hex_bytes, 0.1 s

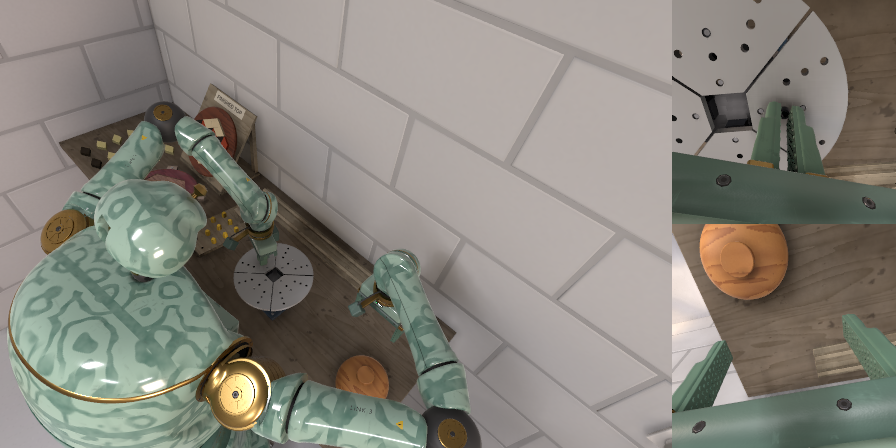R 180 800 411, 0 100 0, -72 0 69, 99. L -114 863 612, 0 100 1, -47 -1 88, 8. Base. Camera 992, 8 75 66, 99 -10 0

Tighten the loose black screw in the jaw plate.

80080080080080080018B8018008007FB7F5A96FFF800800800
